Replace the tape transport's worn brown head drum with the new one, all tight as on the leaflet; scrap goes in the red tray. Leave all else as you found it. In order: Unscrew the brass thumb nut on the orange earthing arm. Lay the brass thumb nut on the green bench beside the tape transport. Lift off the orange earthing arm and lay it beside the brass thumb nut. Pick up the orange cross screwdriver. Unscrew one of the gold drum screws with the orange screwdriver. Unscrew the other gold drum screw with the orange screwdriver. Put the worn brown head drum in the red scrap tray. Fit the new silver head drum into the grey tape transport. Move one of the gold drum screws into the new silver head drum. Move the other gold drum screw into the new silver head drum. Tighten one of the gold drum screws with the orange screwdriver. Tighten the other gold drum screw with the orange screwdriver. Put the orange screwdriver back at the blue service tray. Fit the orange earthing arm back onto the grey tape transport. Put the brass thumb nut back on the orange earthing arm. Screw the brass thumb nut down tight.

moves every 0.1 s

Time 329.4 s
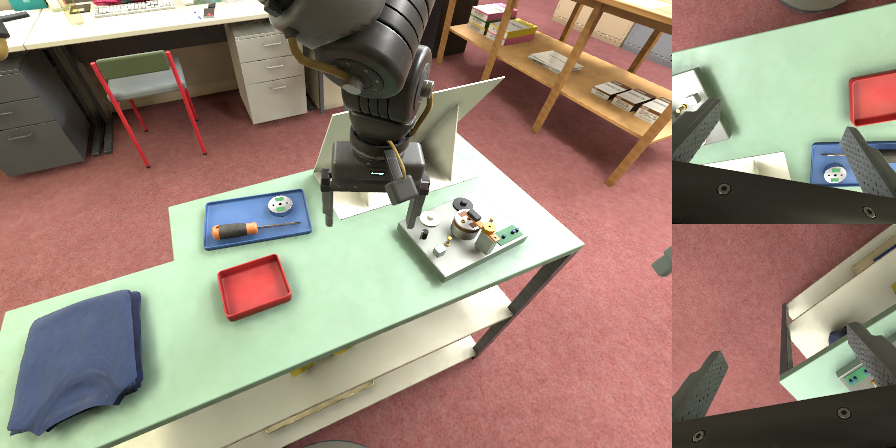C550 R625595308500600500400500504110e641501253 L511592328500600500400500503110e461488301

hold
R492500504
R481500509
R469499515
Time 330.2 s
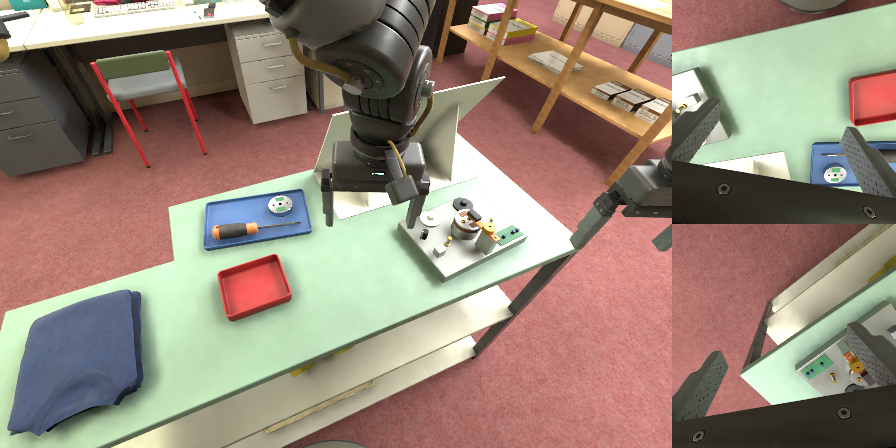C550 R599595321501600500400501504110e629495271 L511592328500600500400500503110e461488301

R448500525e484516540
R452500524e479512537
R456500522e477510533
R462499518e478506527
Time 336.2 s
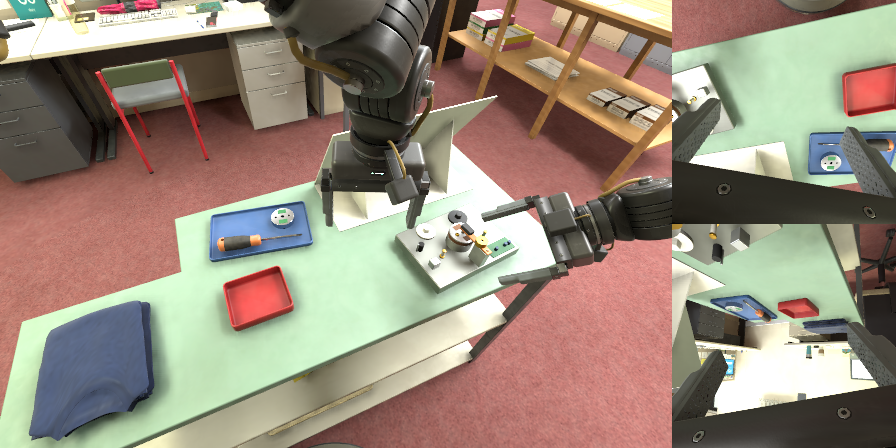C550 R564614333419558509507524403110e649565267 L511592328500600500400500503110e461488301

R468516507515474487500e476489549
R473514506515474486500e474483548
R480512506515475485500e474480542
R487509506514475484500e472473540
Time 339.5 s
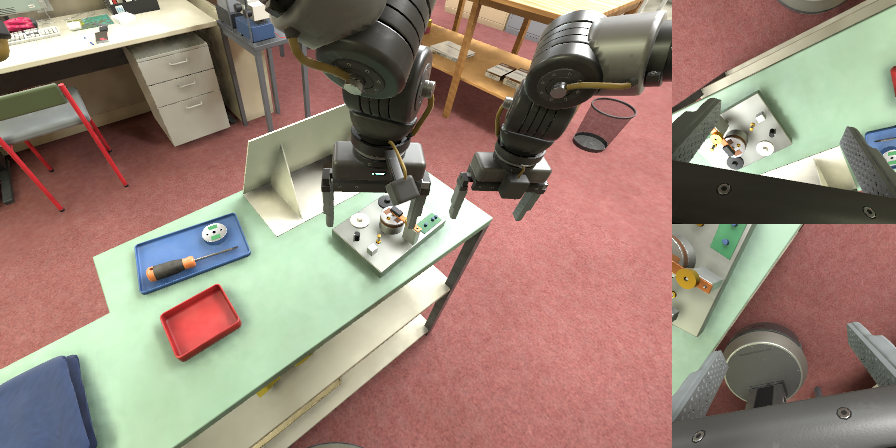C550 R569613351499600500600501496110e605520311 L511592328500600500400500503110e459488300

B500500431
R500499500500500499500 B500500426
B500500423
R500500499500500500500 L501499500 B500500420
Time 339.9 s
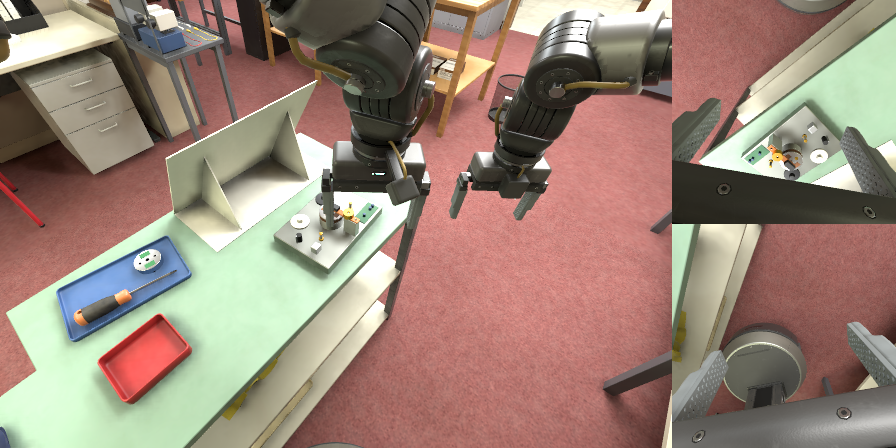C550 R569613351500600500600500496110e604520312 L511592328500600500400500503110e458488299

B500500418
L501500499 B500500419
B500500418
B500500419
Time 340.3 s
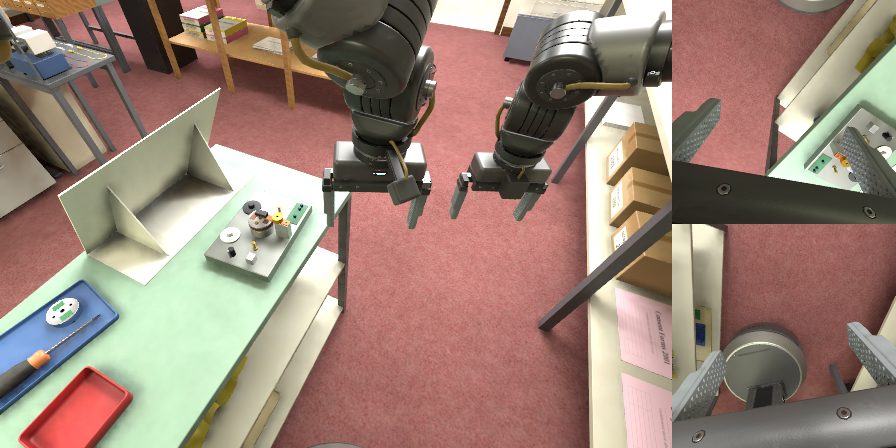C550 R569613351500600500600500496110e604520312 L511592328500600500400500503110e458488299

B500500421
B500500423
B500500427
B500500431
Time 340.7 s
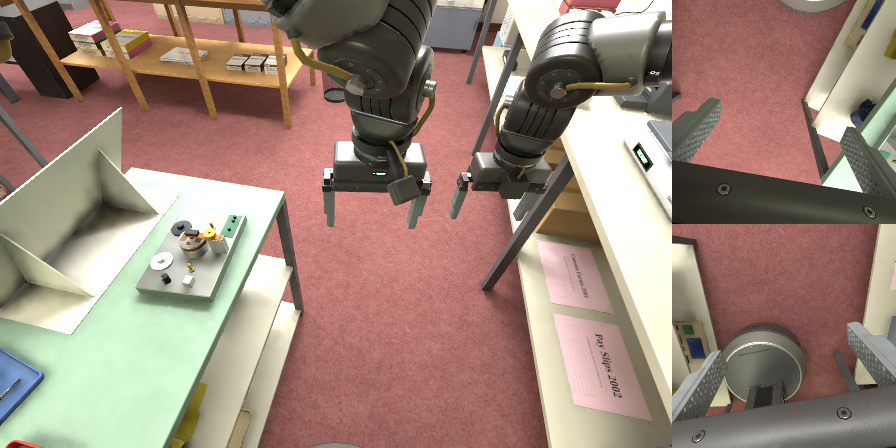C550 R569613351500600500600500496110e604520311 L511592328500600500400500503110e458488300

R499499500 B500500434
B500500440
B500500447
B500500453
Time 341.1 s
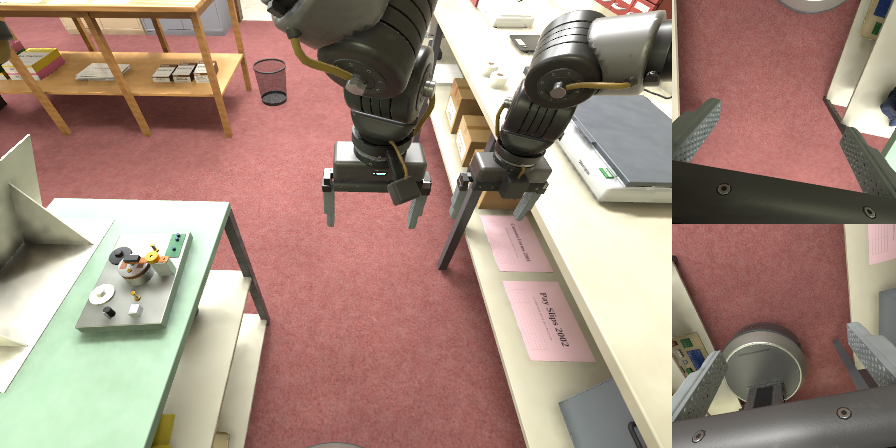C550 R569613351500600500600500496110e605520310 L511592328500600500400500503110e459488300

R498500500 L498500500 B500500461
B500500468
B500500475
B500500483
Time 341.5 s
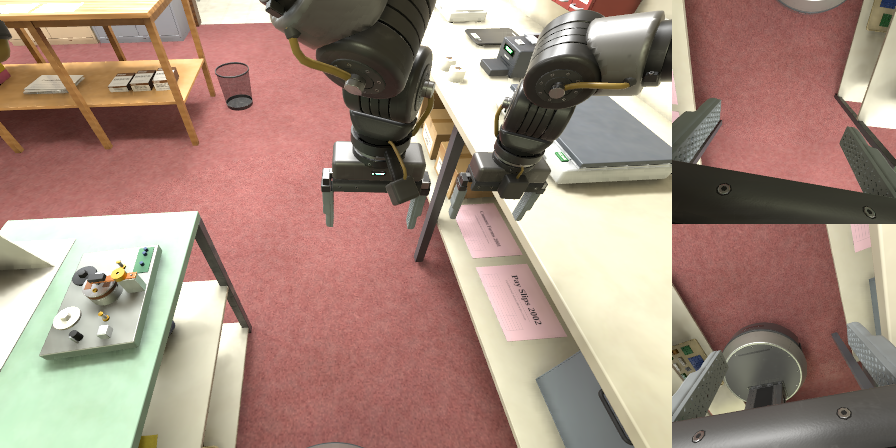C550 R568613351500600500600500496110e606520309 L511592328500600500400500503110e460488301

R499500501 L499500500 B500500491
hold
hold
R499499500
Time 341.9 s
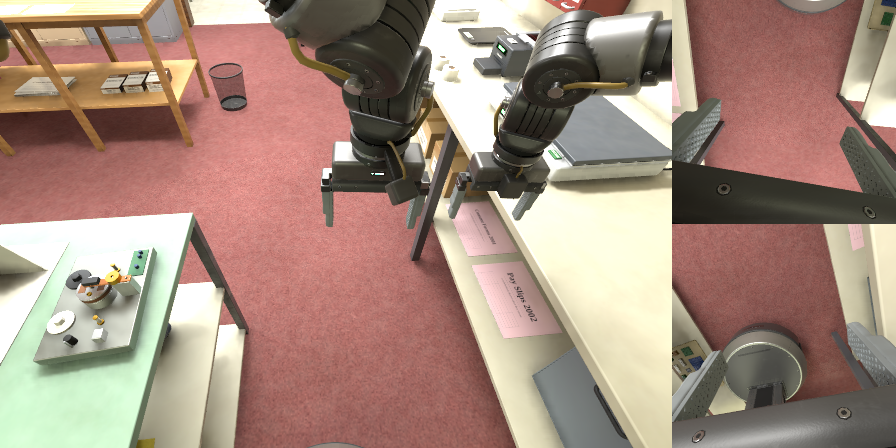C550 R568613351500600500600500496110e607520309 L511592328500600500400500503110e461488301

hold
hold
hold
B503500500
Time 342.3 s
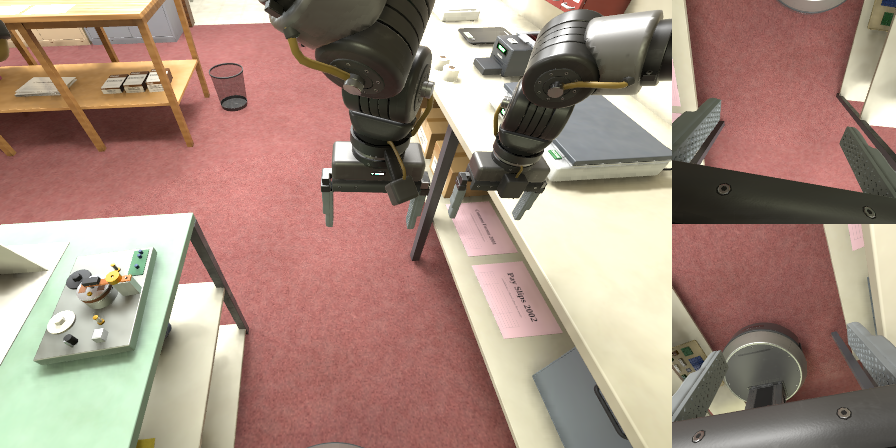C550 R568613351500600500600500496110e606520309 L511592328500600500400500503110e461488301

B512500500
B524500500
B536500500
B546500500
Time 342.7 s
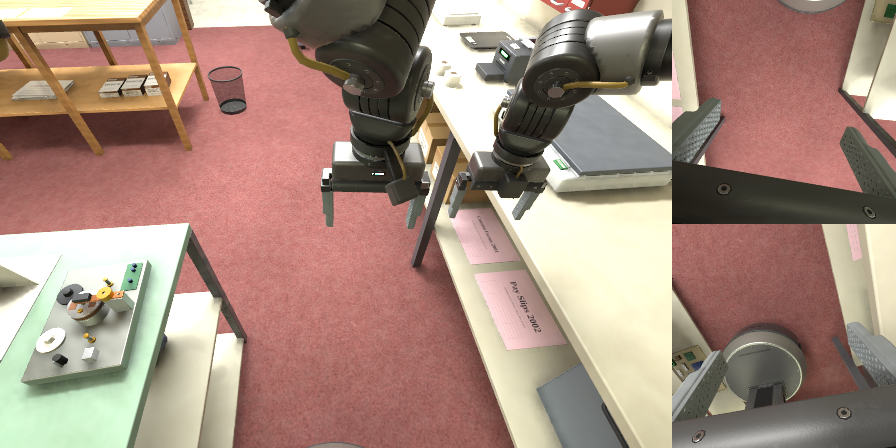C549 R568613351500600500600500496110e606520307 L511592329500600500400500503110e461488299

B555500500
B560500500
B563500500
B562500500
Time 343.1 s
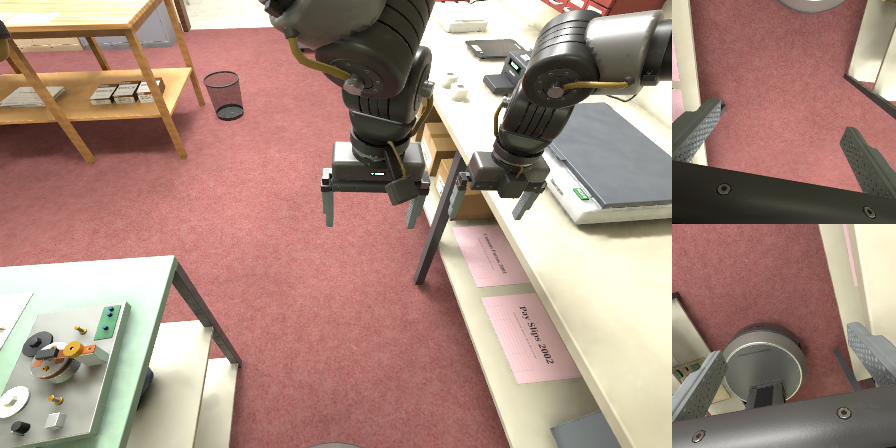C550 R568613351500600500600500496110e606520305 L511592328500600500400500503110e461488297

B559500500
B555500500
B546500500
B537500500
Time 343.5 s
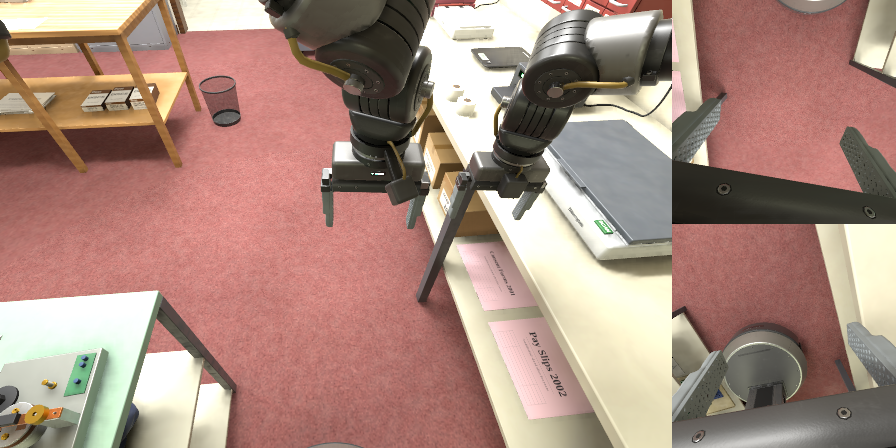C550 R568613351500600500600500496110e606520306 L511592328500600500400500503110e461488298

B525500500
B511500500
B502500502
B500500508
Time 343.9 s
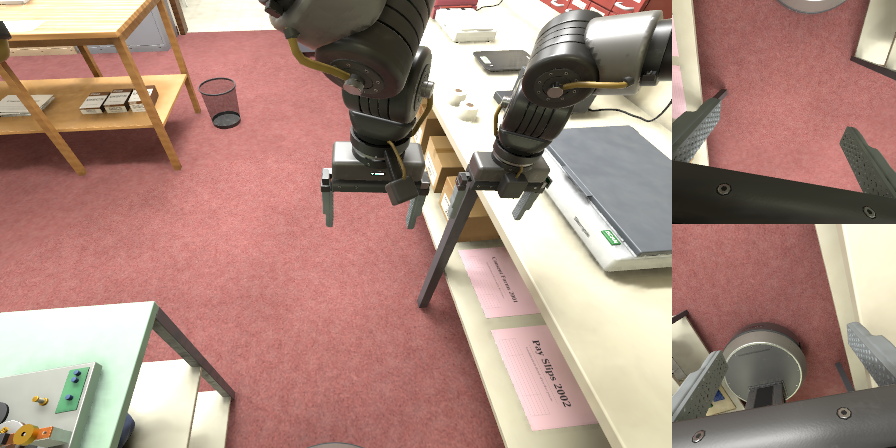C550 R568613351500600500600500496110e606520308 L511592328500600500400500503110e461488301

B500500517
B500500526
R498501503 L498501503 B500500533
R498500501 B500500540
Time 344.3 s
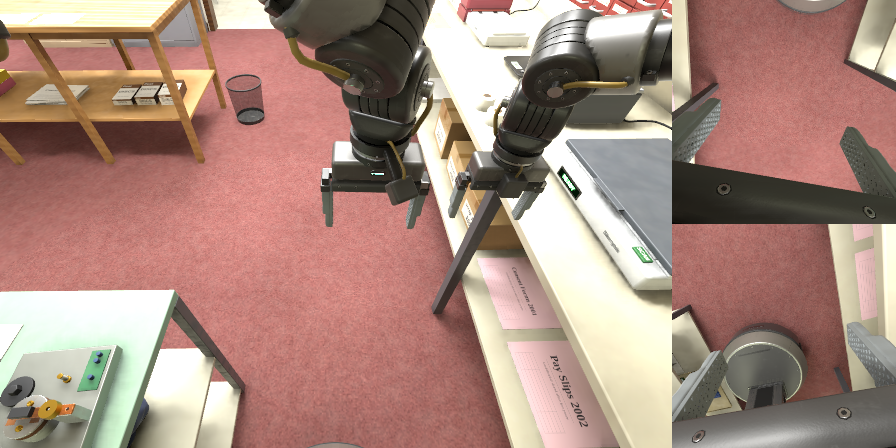C550 R568613351500600500600500496110e608520306 L511592328500600500400500503110e462488301

B499500547
L499499498 B499500553
B500500559
R499500501 L499501501 B500500565
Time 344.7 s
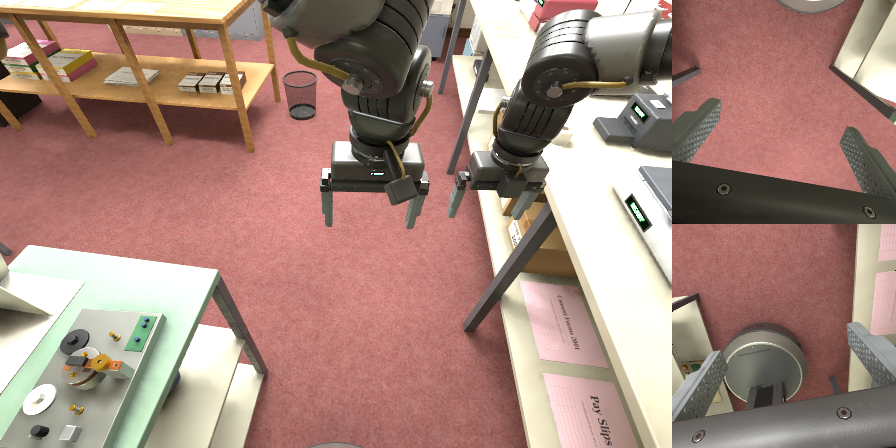C550 R568613351500600500600500496110e608520306 L511592328500600500400500503110e462488302

B500500569
B500500574
B500500577
R499499499 L499499499 B500500579
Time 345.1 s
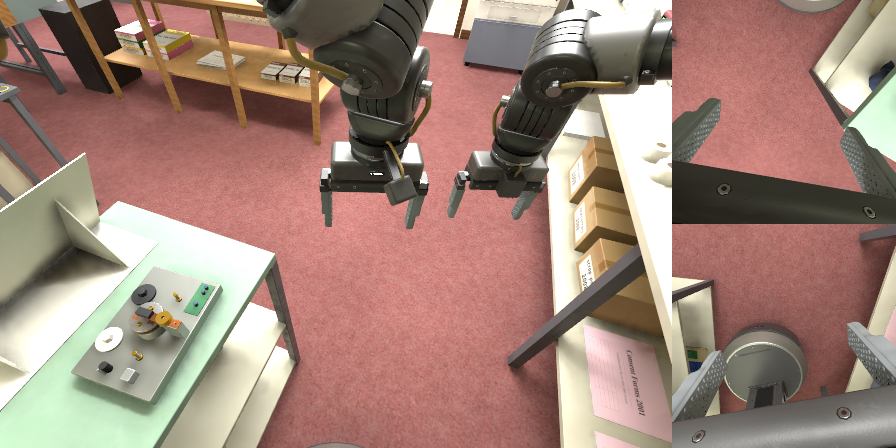C550 R568613351500600500600500496110e609520306 L511592328500600500400500503110e463488302

B500500580
B500500582
B500500581
B500500582
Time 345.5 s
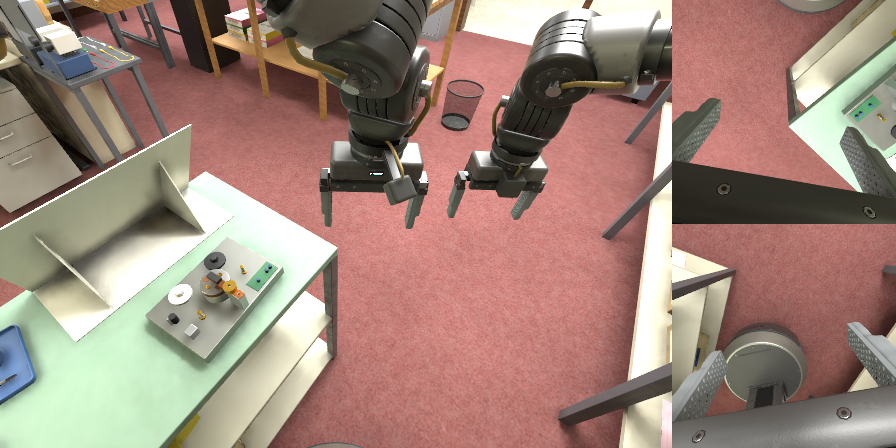C550 R568613351500600500600500496110e609520305 L510592328500600500400500503110e463488302

B500500578
B500500577
B500500573
B500500570
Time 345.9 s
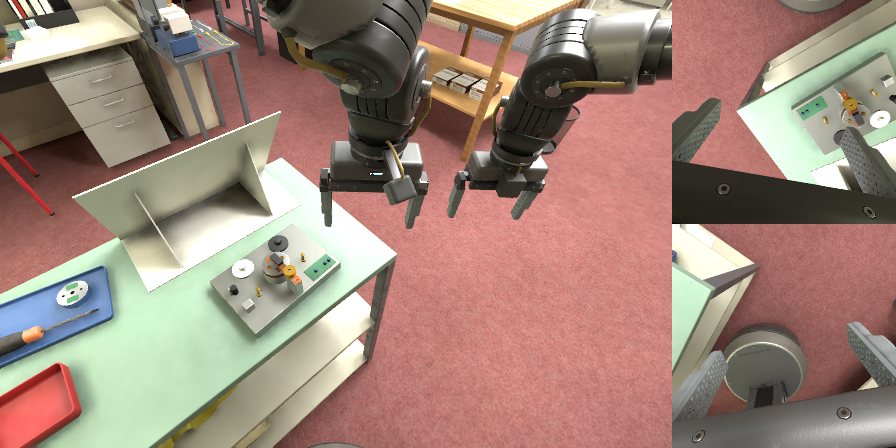C550 R568613351500600500600500496110e608520306 L511592328500600500400500503110e463488302

B500500565
B500500560
B500500554
B500500548
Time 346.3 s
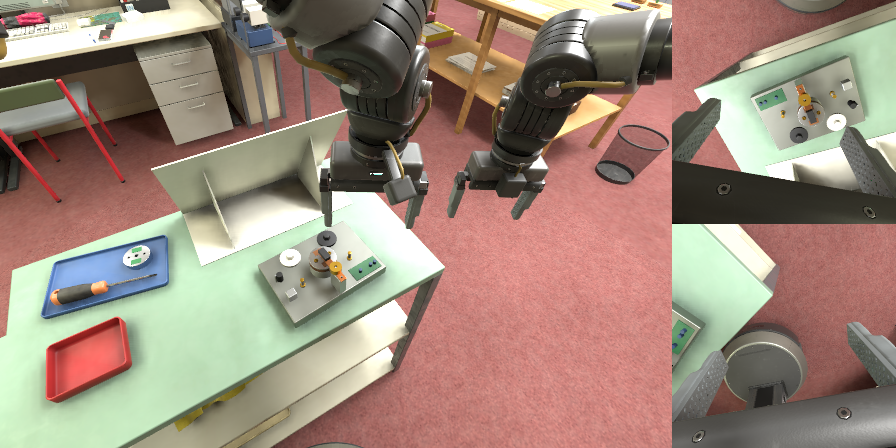C550 R568613351500600500600500496110e608520307 L511592328500600500400500503110e462488302

R501500499 B500500541
L501500499 B500500534
B500500526
B500500518
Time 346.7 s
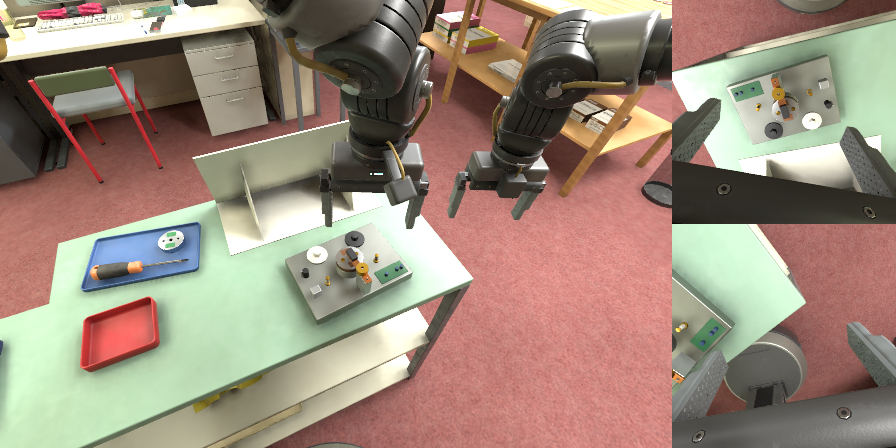C550 R568613351500600500600500496110e607520308 L511592328500600500400500503110e461488301

R501500499 L501499500 B500500510
R502500499 L502499500
hold
hold
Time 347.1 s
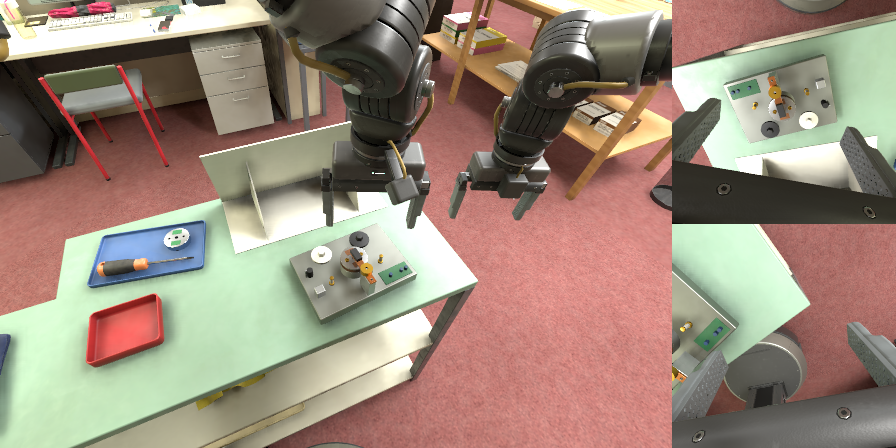C550 R568613351500600500600500496110e606520309 L511592328500600500400500503110e461488301

hold
hold
L500515504500498500460
L501532508500495500460
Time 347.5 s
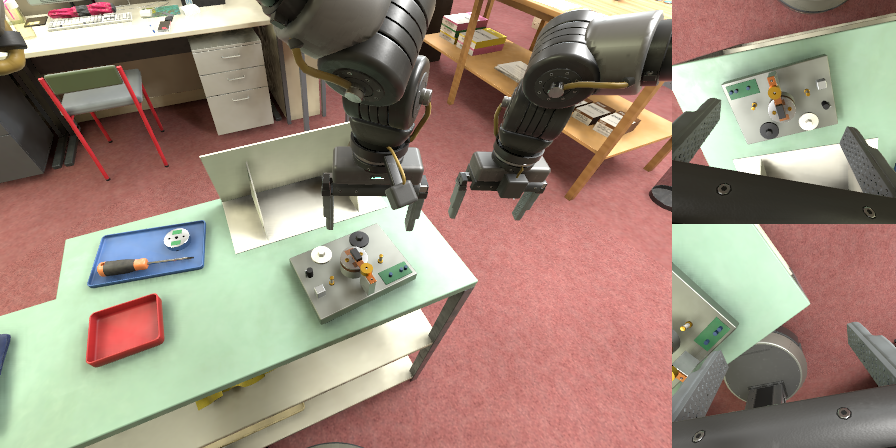C550 R568613351500600500600500496110e607520309 L511596330500600500400500501110e462490303

L503546512500493500460e506537527
L503553515500492500500e504548532
L502553514500493500460e504549528
L501547512501494500460e503545522
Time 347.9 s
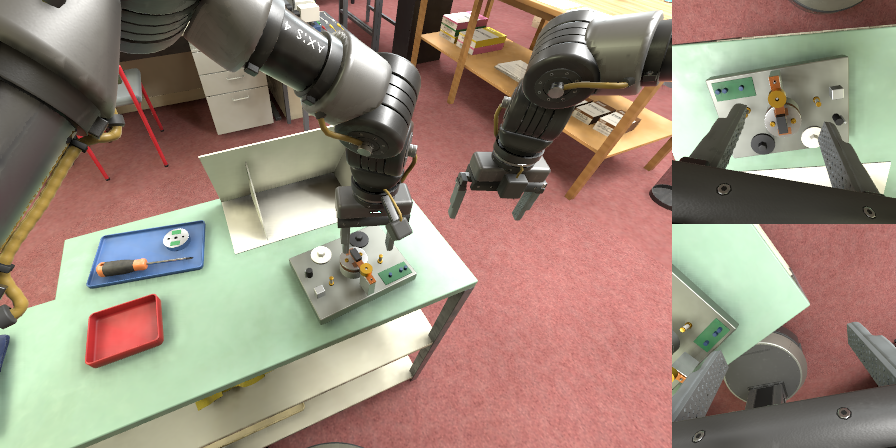C550 R568613351500600500600500496110e607520308 L512619335500600499400500490060e464509314

L501536509501495500464e500538517
L501526506501496500500
L501515503
L500507501
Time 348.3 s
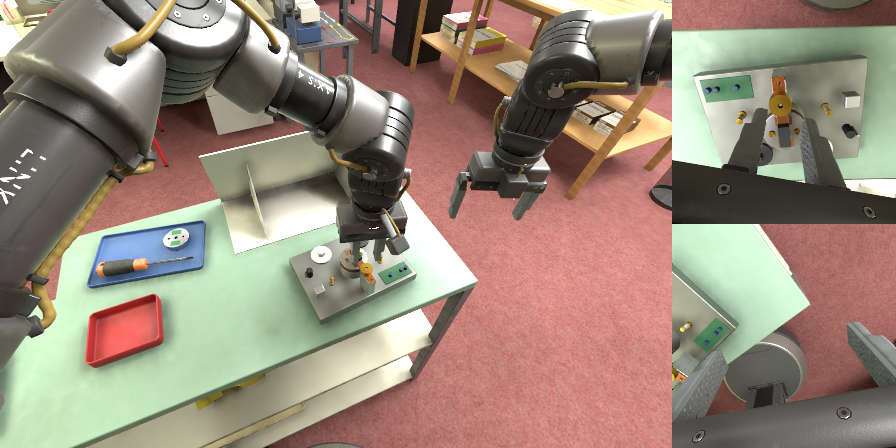C550 R568613351500600500600500496110e606520308 L513628338500600500401500486031e465521319

L500502500
hold
L500500500
hold
L500502500500499500500
L501509500500495500500
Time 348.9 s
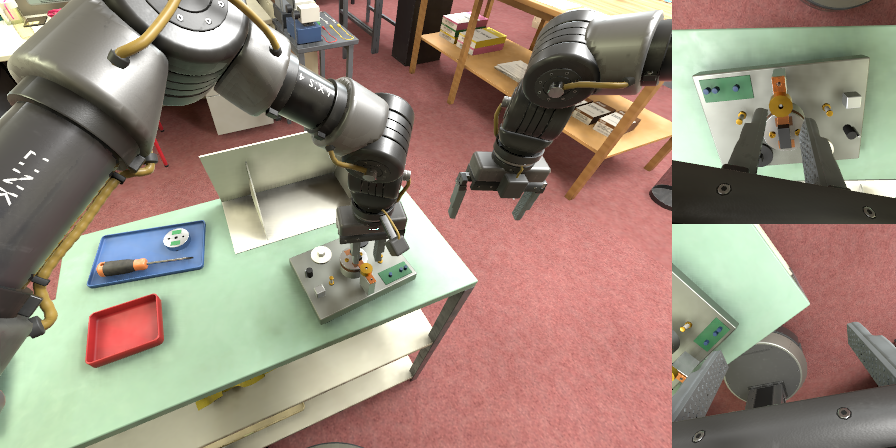C550 R568613351500600500600500496110e606520309 L513629338500600500401500485031e465522319

L502518500500492500500e500520506
L502521500500492499500e498526508
L501519500500495499500e498521506
L500512500500497500500e500512503
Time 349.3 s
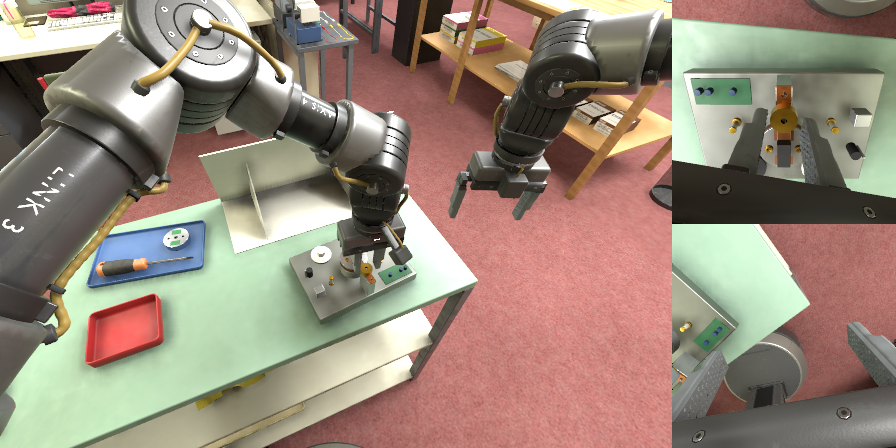C550 R568613351500600500600500496110e606520308 L513637338500600500403500475031e465531322

L500506500500499500469
hold
hold
hold
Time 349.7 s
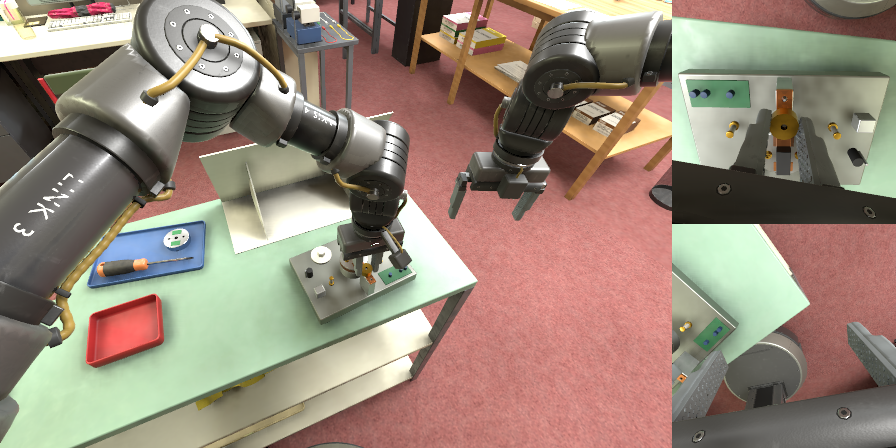C550 R568613351500600500600500496110e606520309 L513639338500600500403500474024e465533322

L500499500501496500500
L500499500501475500500
L500499500500453500500e489520507
L500499500500443500500
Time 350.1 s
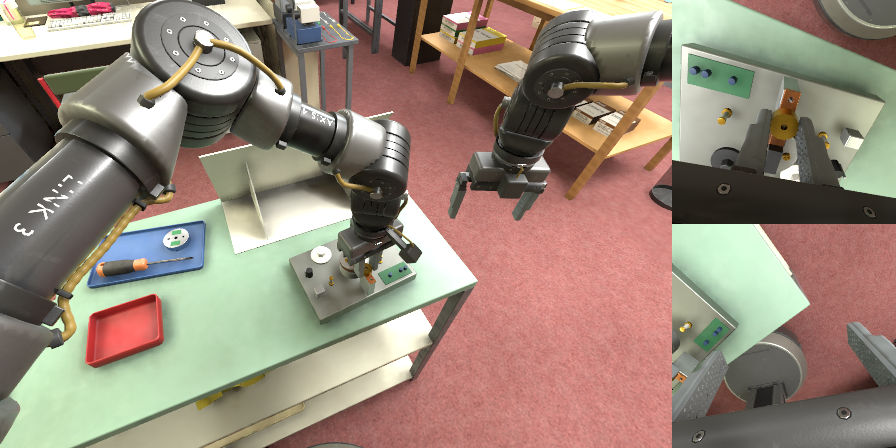C550 R568613351500600500600500496110e606520309 L513639338500600500419500441024e463536324

L500499500500441499500
L500499500500441499500
L500499500500442500500e494511503
L500499500500441500500
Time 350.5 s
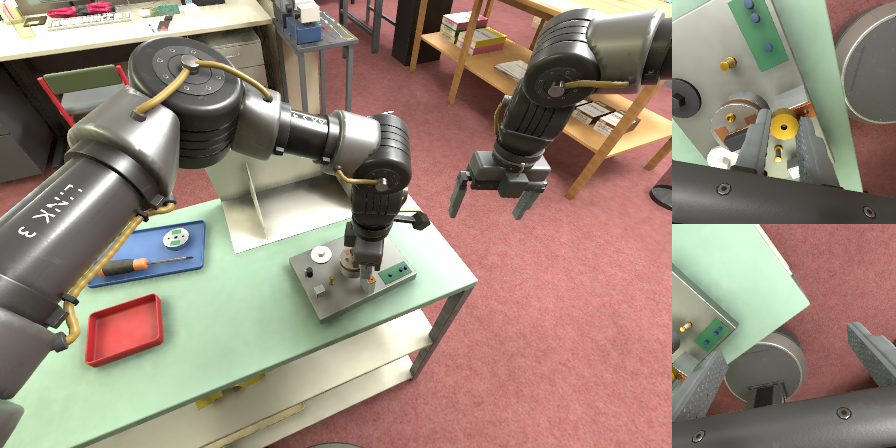C550 R568613351500600500600500496110e606520309 L513639338500600500495500400024e460543325

L500499500500440500500
L500499500500440500500e498506501
L500499500500441500500e499499501
L500499500500441500500e500498500
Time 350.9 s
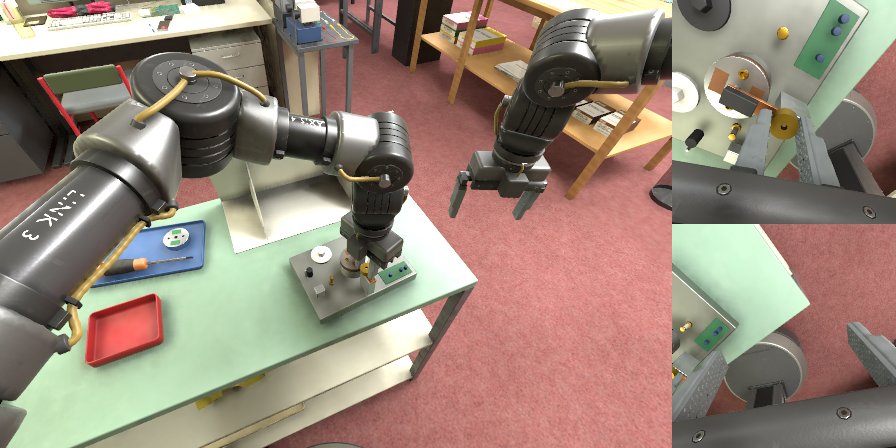C550 R568613351500600500600500496110e606520309 L513639338500600500576500434024e459546326

L500499500500441500500e500498500
L500499500500441500500e500498500
L500499500500441500500e500498500
L500499500500441500500e500499500
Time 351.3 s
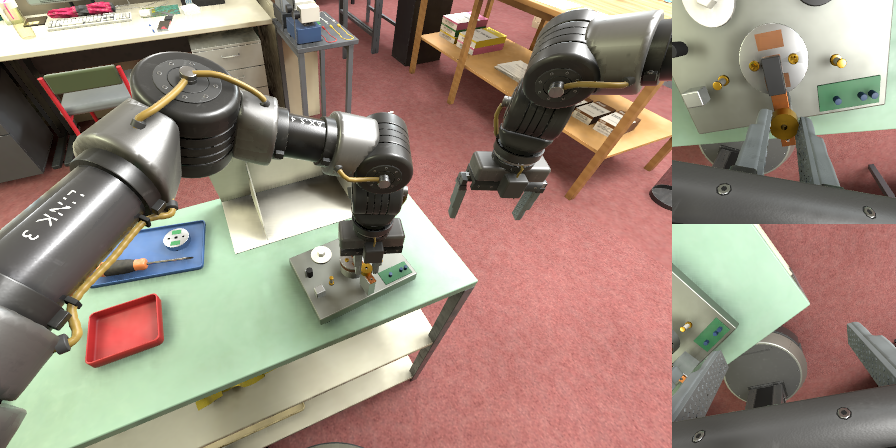C550 R568613351500600500600500496110e606520309 L513639338500600500598500518024e459546326

L500499500500441500500e500498500
L500499500500441500500e500499500
L499499500500441500500e500502500
Re500501499 L499499500500442500500e501499500
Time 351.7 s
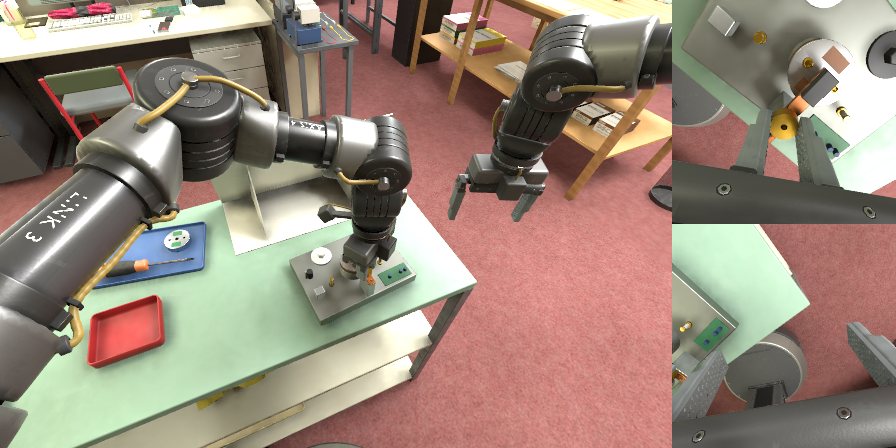C550 R568615351500600500600500496110e606521309 L513642338500600500547500588024e458549326

L499499500500442500500e500498499
L499499500500441500500e500501499
L499499500500441500500e500500499
Re499498501 L500499500500441500500e501501500
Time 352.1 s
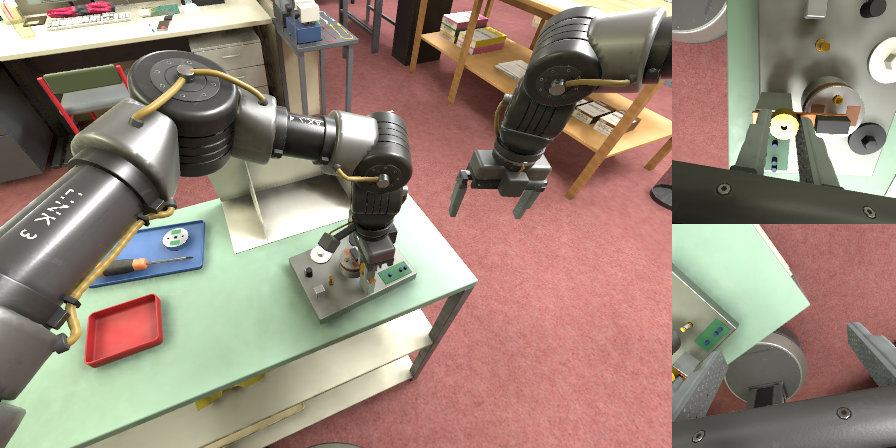C550 R568612351500600500600500496110e607519308 L513638338500600500460500592024e458545326

L500499500500445500500e501499500
L500499500500467500500
L499499500500488500500
hold
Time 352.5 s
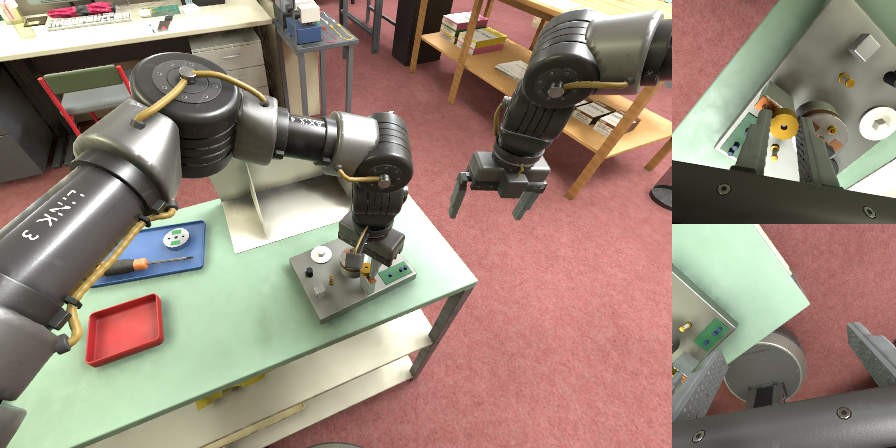C550 R568613351500600500600500496110e606520309 L513639338500600500419500559024e458546326

hold
L500499500500500500510
L500499500500500500507
hold
hold
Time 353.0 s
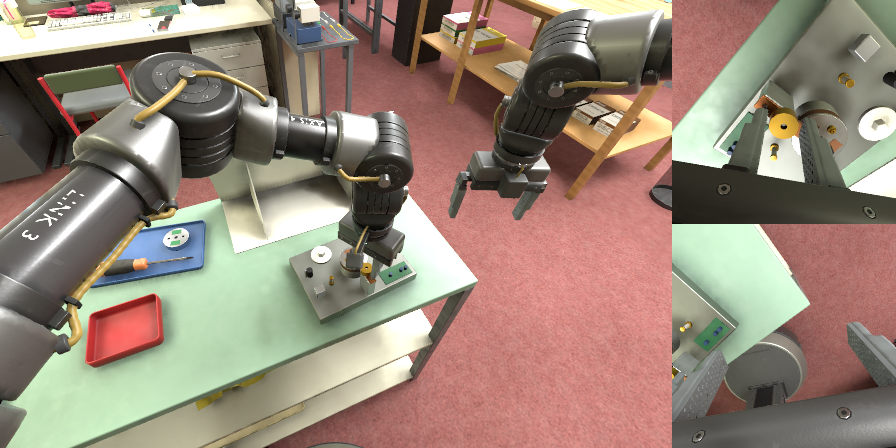C550 R568613351500600500600500496110e607520309 L514639338500600500419500559031e459546326

hold
L499497499
L499495499500505500500
L500496500500525500500e504488498
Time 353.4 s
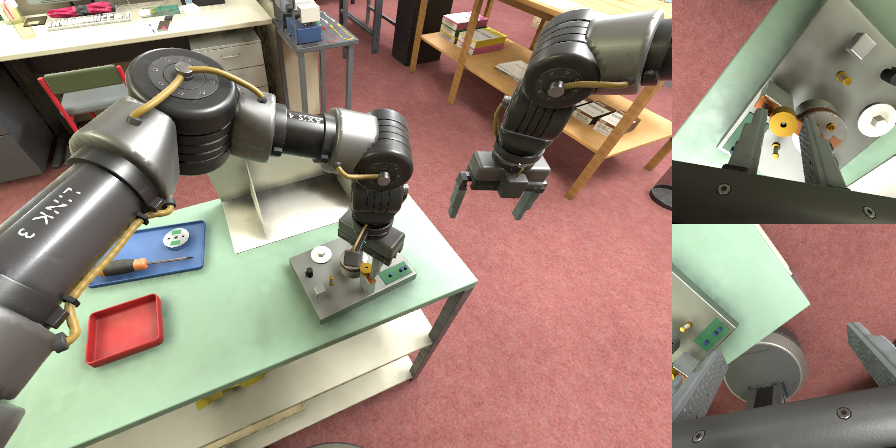C550 R568613351500600500600500496110e607520309 L513637338500600500424500565031e458545326

L500498500500547500500e506484497
L500499500500557500500
L500500500500558500500
L500500500500559500500e507485496
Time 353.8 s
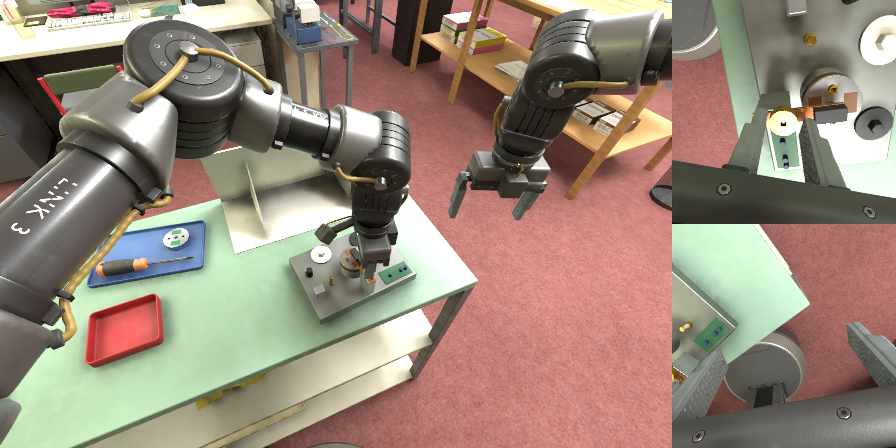C550 R568613351500600500600500496110e607520309 L513637338500600500499500600031e460539325

L500500500500559500500
L500499500500559500500e505491497
L500499499500559500500e500500500
L499500500500559500500e500500500
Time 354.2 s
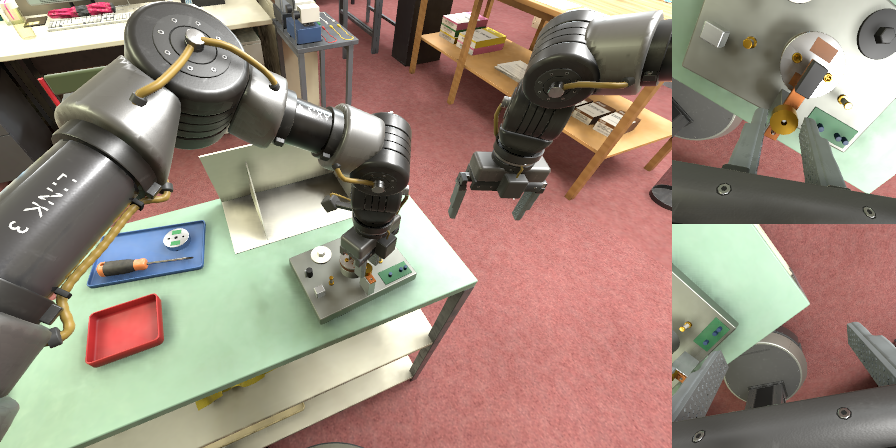C550 R568613351500600500600500496110e606520309 L513637338500600500578500563031e462535324

L499500500500559500500e502498499
L500500500500559500500e500500500
L500500500500559500500e498502501
L500500500500559500500e500500500
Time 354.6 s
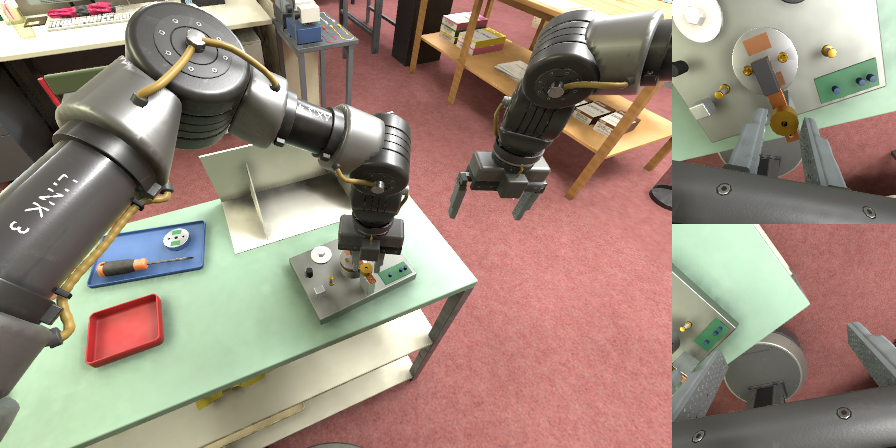C550 R568613351500600500600500496110e606520309 L513637338500600500598500479031e462535324

L500500500500559500500e502498499
L500500500500559500500e500500500
L500499499500559500500e499499500
L500499500500559500500e499498500
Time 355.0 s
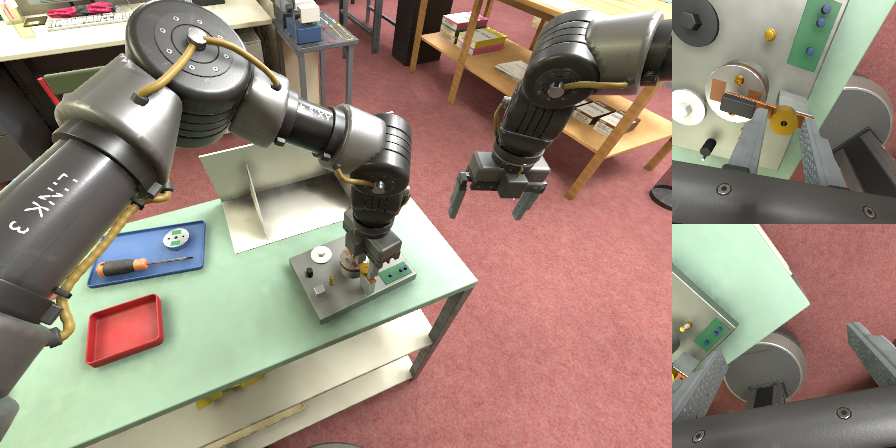C550 R568613351500600500600500496110e607520309 L513637338500600500544500410031e463535323

L500500500500559500500e500500500
L500501500500558500500e498503501
L500500500500558500500e497501501
L499499500500559500500e499498500
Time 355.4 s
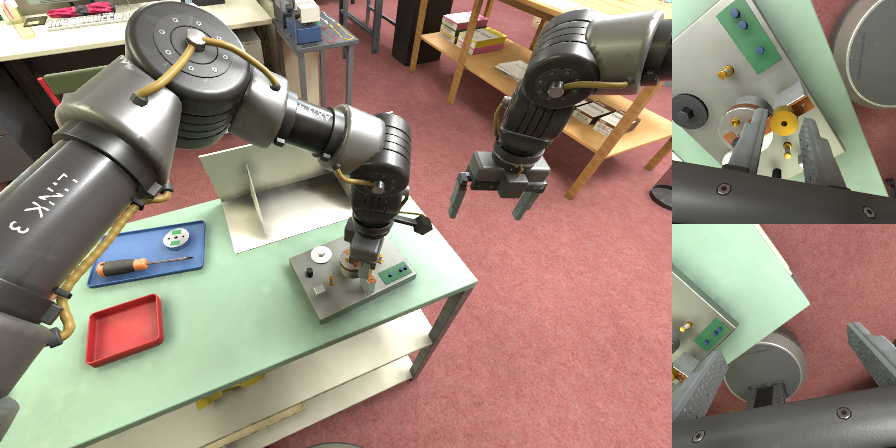C550 R568613351500600500600500496110e607520309 L513637338500600500458500409031e462535323

L500500500500559500500e500500500
L500500499500560500500
L500500500500554500500
L500503500500534500500
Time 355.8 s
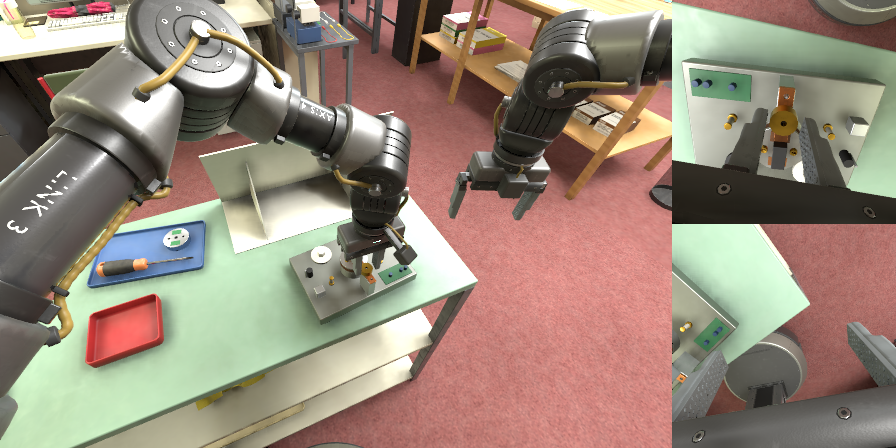C550 R568613351500600500600500496110e607520309 L513638338500600501405500470031e464532323

L500506500500512500469
hold
hold
hold
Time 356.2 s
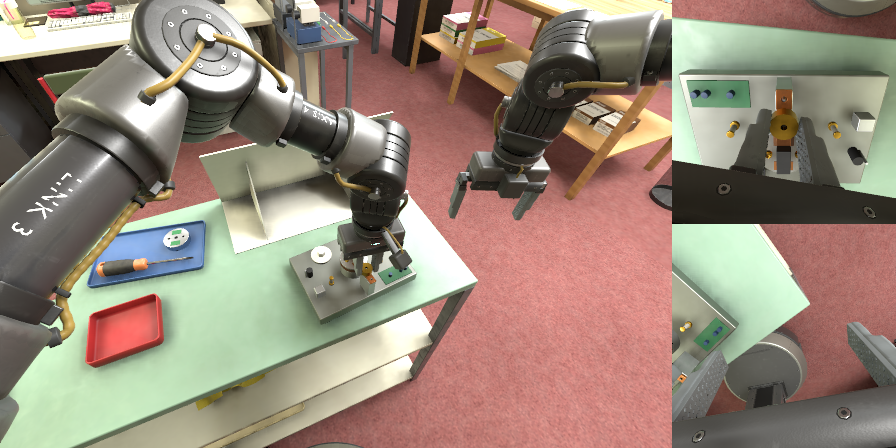C550 R568613351500600500600500496110e607520309 L513639338500600500403500475024e465533322

L500501500500495500500
L500501500500474500500
L500501500500452500500
L500501500500443500500
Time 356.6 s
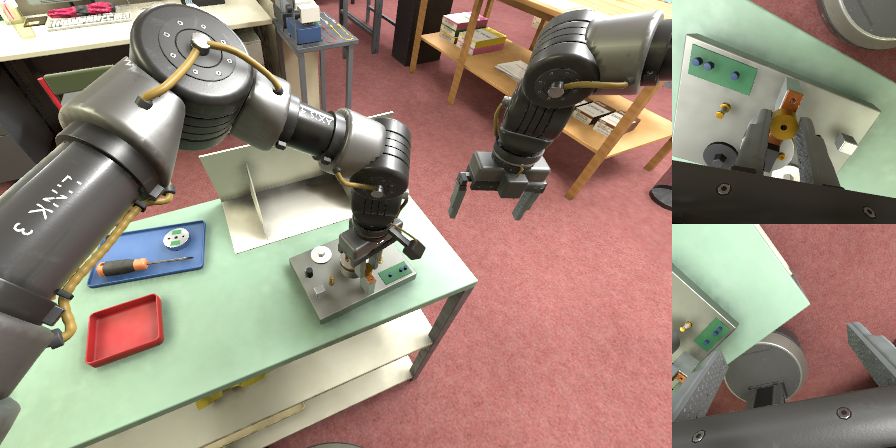C550 R568613351500600500600500496110e607520309 L514639338500600500426500433024e463536323

L500501500500440500500
L499501500500440500500
L499501500500440499500
L499501500500440499500
